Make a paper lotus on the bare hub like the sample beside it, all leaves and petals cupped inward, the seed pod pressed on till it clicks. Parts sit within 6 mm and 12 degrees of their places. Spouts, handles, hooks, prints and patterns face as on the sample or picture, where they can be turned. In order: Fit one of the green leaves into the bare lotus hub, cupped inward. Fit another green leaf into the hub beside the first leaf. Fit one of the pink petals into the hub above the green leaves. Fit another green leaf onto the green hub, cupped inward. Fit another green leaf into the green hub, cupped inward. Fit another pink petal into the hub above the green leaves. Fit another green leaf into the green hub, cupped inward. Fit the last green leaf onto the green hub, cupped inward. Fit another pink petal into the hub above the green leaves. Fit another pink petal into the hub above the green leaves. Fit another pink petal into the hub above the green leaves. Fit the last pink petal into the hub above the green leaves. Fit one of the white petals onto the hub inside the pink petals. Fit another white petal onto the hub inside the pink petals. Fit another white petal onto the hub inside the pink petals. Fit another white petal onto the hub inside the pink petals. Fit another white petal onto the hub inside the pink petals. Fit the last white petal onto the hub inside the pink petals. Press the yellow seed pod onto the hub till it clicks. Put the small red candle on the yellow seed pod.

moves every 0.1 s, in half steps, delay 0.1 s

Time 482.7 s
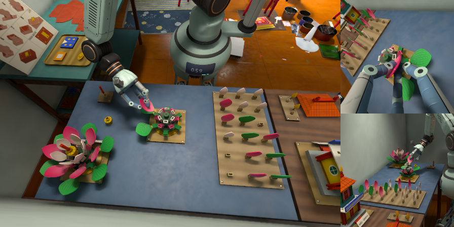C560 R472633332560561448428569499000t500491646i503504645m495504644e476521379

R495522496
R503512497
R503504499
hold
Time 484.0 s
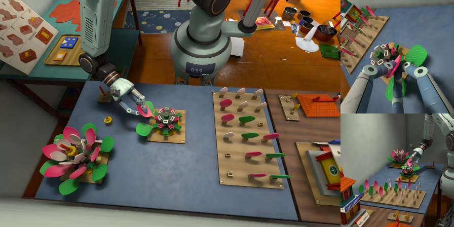C560 R471639331565558451431572495000t500490647i503504645m495504644e472527377

R511512500
R511512500
R511512500
R507508499
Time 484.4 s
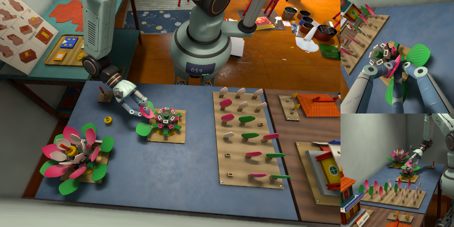C560 R473641331565558451431572495000t500490647i503504645m495504644e472528376

hold
hold
hold
Rt500504498i496496497m503497498
Rt500501500i499500500m501500500
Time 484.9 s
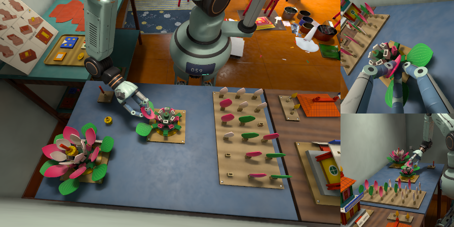C560 R474642331565558451431572495000t500490647i503504645m495504644e472529376

Rt500498500i502501500m498501500
Rt500496500i504502500m497502500
Rt500490499i511505500m491505500
Rt500490499i511505500m491505501
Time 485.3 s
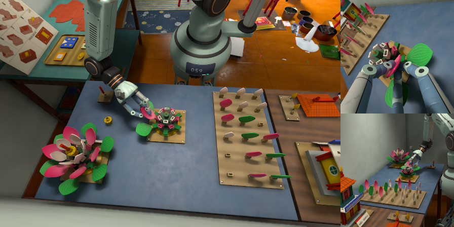C560 R474642331565558451431572495008t500485647i508507646m491506645e472529376

Rt500494500i509504501m492504502
Rm495502501
R498502499i503500501
R497504501i502500500
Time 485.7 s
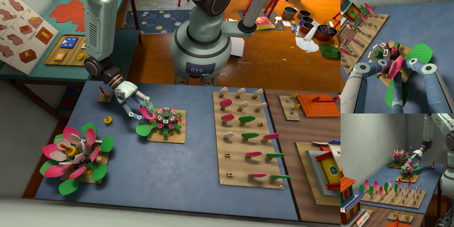C560 R474642331565558451431572495024t500479647i516511646m484510646e472529376

R496504500
R496504500
R495500502
R490490507
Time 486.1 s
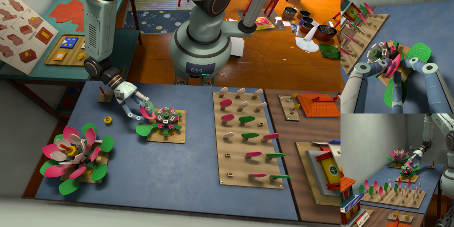C560 R473643331565558451431573495025t500479647i518511646m483510646e471529376

R485478515
R477468523
R475462526
R479460528
